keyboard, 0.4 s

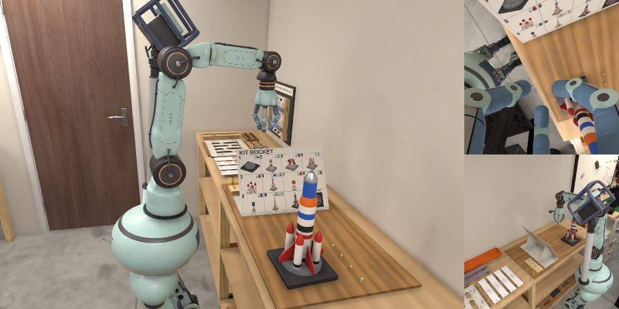R 137 310 1182, 0 100 0, 76 0 -65, 28, tips 0 -22 147, 19 11 146, -19 11 146. Base. Camera 1595, 1 34 94, 100 -2 0

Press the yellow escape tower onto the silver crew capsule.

> a32 f35 w85 q24
